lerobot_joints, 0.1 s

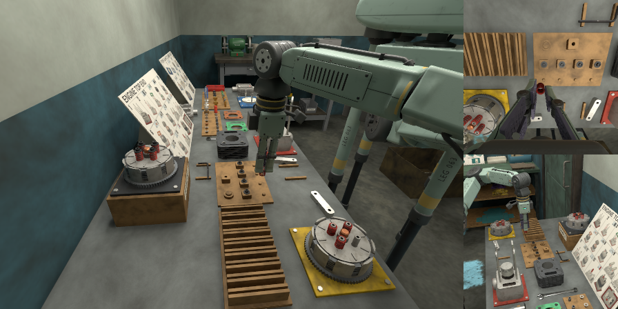R joints -37 107 71 128 -115 -93 -58, 524 -183 124, 1 -2 -100, -59 -81 1, 15. Torso joints 595. Base. Camera 903 116 431, -58 -64 -51, -75 67 1
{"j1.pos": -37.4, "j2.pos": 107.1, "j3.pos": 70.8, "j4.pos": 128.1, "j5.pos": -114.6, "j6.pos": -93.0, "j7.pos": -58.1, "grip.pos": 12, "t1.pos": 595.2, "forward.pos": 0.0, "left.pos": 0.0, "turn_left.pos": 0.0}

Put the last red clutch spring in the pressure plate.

{"j1.pos": -48.1, "j2.pos": 104.9, "j3.pos": 67.0, "j4.pos": 131.3, "j5.pos": -116.2, "j6.pos": -96.2, "j7.pos": -51.4, "grip.pos": 8, "t1.pos": 594.9, "forward.pos": -0.1, "left.pos": 0.0, "turn_left.pos": 0.0}
